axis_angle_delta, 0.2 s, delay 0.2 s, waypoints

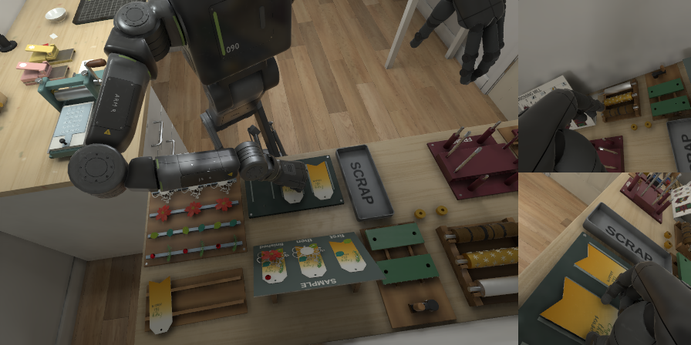R 346 -37 28, -7 3 -100, 37 93 0, 24, tips 15 19 124, 15 73 125, 6 44 65, -10 41 58, -22 41 52. L 441 213 401, 0 0 -100, -100 0 0, 96, tips 15 12 123, 21 -106 124, 4 -106 125, -13 -107 122, -28 -104 102. Base. Camera 664 -251 747, -48 18 -86, 49 87 -9

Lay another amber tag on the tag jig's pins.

right position: 0.0 0.0 -0.4; rotation: -0.13 -0.96 0.26 0.4; gripper: 2.9; thumb: 0.0 -0.5 0.0; index: 0.0 0.5 0.0; middle: 0.0 0.0 0.6; ring: 0.0 -0.2 0.3; little: 0.0 -0.1 0.2
left position: 0.0 0.1 0.0; rotation: 0.95 0.25 -0.16 0.2
base: 0.0 0.0 0.0
